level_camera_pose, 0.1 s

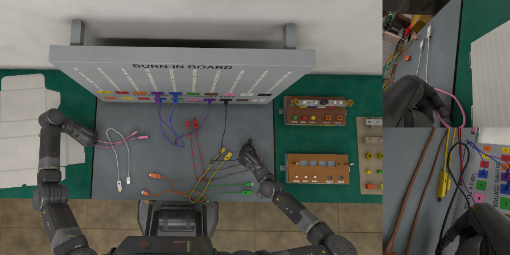R 263 1243 73, 21 59 78, -97 0 26, 5, tips 15 32 124, 16 59 126, 7 45 63, -10 43 56, -22 42 51. L -430 1271 123, 27 94 21, -63 0 78, 0, tips 16 -42 107, 19 -51 108, 7 -45 63, -10 -43 56, -22 -42 51. Base. Camera 1275, 1 99 13, 100 -1 0
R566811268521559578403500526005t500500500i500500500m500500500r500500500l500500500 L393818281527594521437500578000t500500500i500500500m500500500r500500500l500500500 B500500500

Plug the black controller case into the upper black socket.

R568804269519564574403500525000t502514496i503484494m500501499r500500499l500500499 Lt503486491i504513491l501501501
